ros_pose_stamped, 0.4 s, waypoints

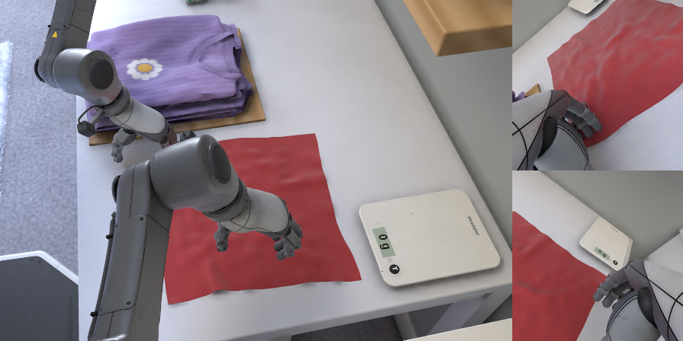R 637 -144 133, -17 1 -99, 99 -4 -17, 72, tips 11 7 134, 25 95 136, 6 95 135, -11 96 131. L 469 128 27, -24 1 -97, -97 6 25, 71, tips 11 -7 134, 25 -94 136, 7 -95 136, -11 -95 131. Base. Camera 559 -537 868, 12 58 -81, 98 -19 2
right_pose: {position: {x: 0.6372, y: -0.1443, z: 0.1329}, orientation: {x: -0.717, y: -0.692, z: 0.058, w: 0.060}}
right_gripper: {position: 0.0723}
right_thumb: {thumb_x: 0.0114, thumb_y: 0.0067, thumb_z: 0.1339}
right_index: {index_x: 0.0251, index_y: 0.0950, index_z: 0.1355}
right_middle: {middle_x: 0.0061, middle_y: 0.0954, middle_z: 0.1350}
right_ring: {ring_x: -0.0113, ring_y: 0.0956, ring_z: 0.1315}
left_pose: {position: {x: 0.4686, y: 0.1281, z: 0.0269}, orientation: {x: 0.678, y: -0.724, z: -0.090, w: 0.085}}
left_gripper: {position: 0.0712}
left_thumb: {thumb_x: 0.0115, thumb_y: -0.0072, thumb_z: 0.1342}
left_index: {index_x: 0.0250, index_y: -0.0943, index_z: 0.1359}
left_middle: {middle_x: 0.0070, middle_y: -0.0948, middle_z: 0.1357}
left_ring: {ring_x: -0.0113, ring_y: -0.0953, ring_z: 0.1314}
base: {forward: 0.0000, left: 0.0000, turn_left: 0.000}

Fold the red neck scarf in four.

right_pose: {position: {x: 0.6375, y: -0.1443, z: 0.1328}, orientation: {x: -0.717, y: -0.692, z: 0.058, w: 0.060}}
left_pose: {position: {x: 0.4717, y: 0.1282, z: 0.0550}, orientation: {x: 0.678, y: -0.724, z: -0.094, w: 0.088}}
left_gripper: {position: 0.0715}
left_index: {index_x: 0.0250, index_y: -0.0951, index_z: 0.1360}
left_middle: {middle_x: 0.0060, middle_y: -0.0949, middle_z: 0.1356}
